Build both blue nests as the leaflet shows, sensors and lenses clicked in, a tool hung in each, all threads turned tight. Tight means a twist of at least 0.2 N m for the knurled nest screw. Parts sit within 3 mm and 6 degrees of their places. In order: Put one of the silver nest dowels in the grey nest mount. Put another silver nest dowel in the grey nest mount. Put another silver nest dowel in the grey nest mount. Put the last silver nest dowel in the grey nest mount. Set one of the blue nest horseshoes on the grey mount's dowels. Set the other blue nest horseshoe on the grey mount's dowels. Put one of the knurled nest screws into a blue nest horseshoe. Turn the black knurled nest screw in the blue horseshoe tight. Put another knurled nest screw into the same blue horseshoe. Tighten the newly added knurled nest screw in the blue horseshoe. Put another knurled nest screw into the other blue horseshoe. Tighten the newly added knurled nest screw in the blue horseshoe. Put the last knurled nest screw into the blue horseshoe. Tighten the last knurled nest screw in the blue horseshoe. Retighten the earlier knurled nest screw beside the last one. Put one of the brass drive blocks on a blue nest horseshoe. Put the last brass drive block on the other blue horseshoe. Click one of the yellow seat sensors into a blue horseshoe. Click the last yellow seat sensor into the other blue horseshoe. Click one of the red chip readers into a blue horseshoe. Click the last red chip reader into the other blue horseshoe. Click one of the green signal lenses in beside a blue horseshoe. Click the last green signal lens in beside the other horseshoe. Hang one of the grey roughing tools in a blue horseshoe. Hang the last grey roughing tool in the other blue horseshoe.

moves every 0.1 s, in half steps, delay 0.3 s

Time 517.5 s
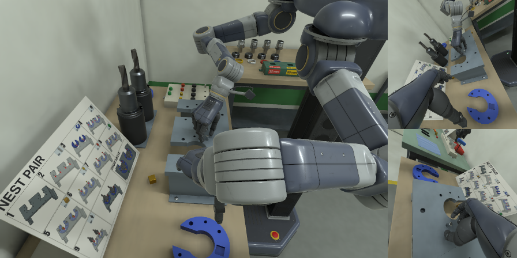C539 R515623395500600500433500426020t515523624i515572625m506543574r490541565l478539559e514571493 L509591316500600500530500405096t515512623i521394624m504394625r487393622l472396602e581568308

R508498607500494500500e539494612
R508500607500494500500e549486617
R508500607501492499500e561480615
R508498607501492499500e574470613
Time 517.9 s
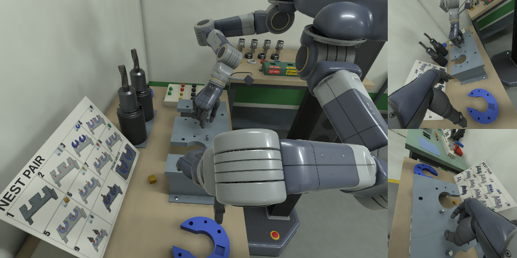C539 R515619409499600500435500424020t515523624i515571625m506543574r490540566l478539559e516569508 L509591316500600500530500405096t515512623i521394624m504394625r487393622l472396602e581568308

R509500609500494500500e587458606
R508500610500494500500
R506500609501494499500
R506500609501494499500
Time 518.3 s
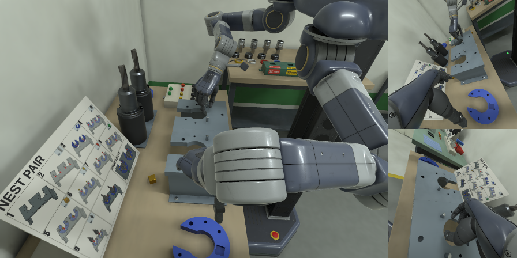C539 R517619436499600500440500420020t515523624i515571625m506543574r490540566l478539559e536562540 L509591316500600500530500405096t515512623i521394624m504394625r487393622l472396602e581568308

R506500609500492500500
R506500609500492500500
R506500609501494499500
R506500609501494499500
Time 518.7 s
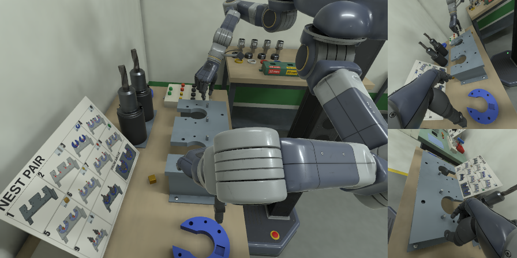C539 R518619457500600500443500418020t515523624i515571625m506543574r490540566l478539559e554552553 L509591316500600500530500405096t515512623i521394624m504394625r487393622l472396602e581568308

R506500609500492500500
R508500607500492500500
R509500606500492500500e585534496
R508500607500490500500e562526493
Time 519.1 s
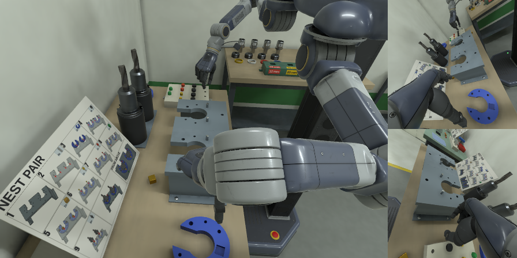C539 R519619485500600500447500415020t515523624i515571625m506543574r490540566l478539559e584541560 L509591316500600500530500405096t515512623i521394624m504394625r487393622l472396602e581568308

R508504607501490499500e545518494
R506512606501492499500e528522494
R506530597500492500500e513532496
R507554585500490500500e500540497
